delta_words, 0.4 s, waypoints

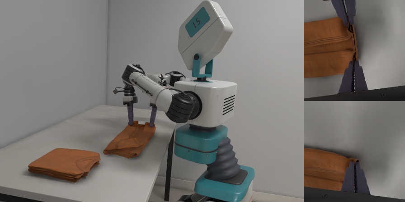R -102 394 1350, 11 99 -6, 20 4 98, 3. L 22 390 1323, -12 99 -1, 19 3 98, 3. Base. Camera 1213, 1 18 98, 100 -6 0

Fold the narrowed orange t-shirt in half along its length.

R up 39 near 10 tipaway 1 cw 3 close 1 L left 1 up 41 near 15 tipaway 1 cw 4 close 1 B500500500
